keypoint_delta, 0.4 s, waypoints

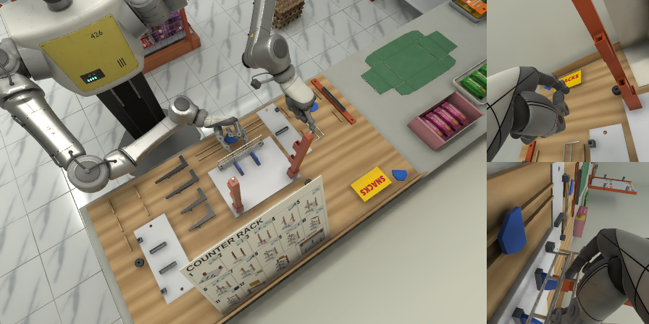R -36 834 407, 49 49 -72, 85 -6 53, 29, tips 13 19 134, 16 80 135, 7 49 68, -11 46 60. L 157 733 458, 8 99 -7, -80 11 59, 0, tips 27 -85 102, 31 -118 131, 6 -44 70, -11 -41 63. Base. Camera 1701, -2 92 38, 100 2 0

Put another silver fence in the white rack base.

R503501499506514515481516498t500508498i501492498m500500500r500500500 L499500500501500500501499500t500500501i500501500m501500499r500500500 B500500500
